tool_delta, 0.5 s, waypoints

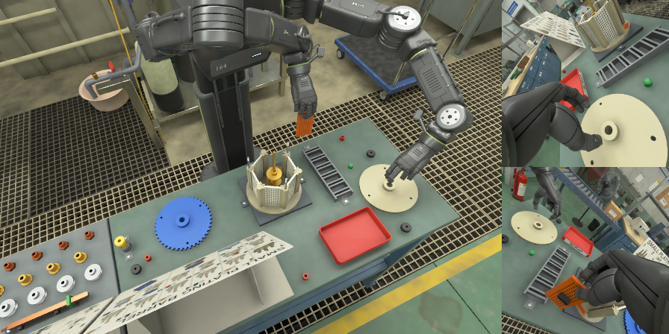R 128 628 617, 1 100 0, 26 0 -96, 2, tips 13 31 105, 20 46 105, 5 44 106, -8 35 52, -18 33 47. L 384 733 466, -1 100 0, 83 0 55, 45, tips 12 -10 104, 20 -68 105, 5 -69 105, -8 -34 55, -17 -33 50. Base. Camera 824, -5 82 57, 100 6 0

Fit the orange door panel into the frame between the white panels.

R395523449500499532498t500506498i499499500m500497499r500500500l501500500 L500500500500500500499t500499500i500500500m500500500r500500500l500500500 B500500500
